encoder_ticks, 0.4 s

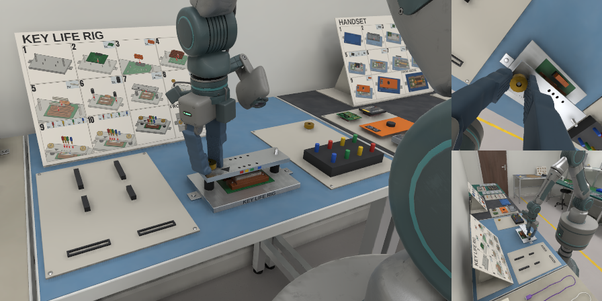R joints -19 33 117 -9 28 161, 498 143 64, 6 -6 -100, 72 -69 9, 25. Torso joints 172. Base. Camera -105 198 396, 88 -11 -45, -12 -99 2
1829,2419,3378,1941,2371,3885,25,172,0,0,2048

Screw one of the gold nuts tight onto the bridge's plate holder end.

1829,2418,3376,1941,2374,3885,36,172,0,0,2048
